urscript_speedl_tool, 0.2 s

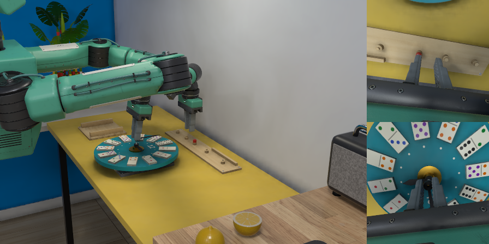R -167 603 1561, -14 99 -8, -48 0 88, 16. L 25 625 1709, -1 100 0, -47 0 88, 24. Base. Camera 1461, 0 33 94, 100 0 0

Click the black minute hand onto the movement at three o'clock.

speedl(in_tool([0.000, -0.003, 0.000, 0.00, 0.00, 0.00]), a=5) # right
rq_move(239) # right
speedl(in_tool([-0.044, -0.077, 0.050, 0.00, 0.00, 0.00]), a=5) # left
rq_move(200) # left
set_base([0.000, 0.000, 0.00])
